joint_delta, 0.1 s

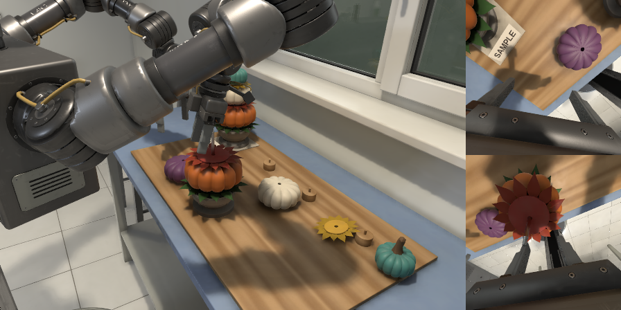R joints 128 38 -113 130 -64 37 32, 367 -214 214, -24 13 -96, -48 -87 0, 55. L joints 118 5 -119 99 -59 23 -74, 505 57 144, 0 -1 -100, -98 -22 0, 110. Torso joints 630. Base. Camera -135 -777 583, 65 59 -47, 68 -74 2

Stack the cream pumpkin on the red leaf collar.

R517518467425472466617526 L500501500501500500500500 B500500500
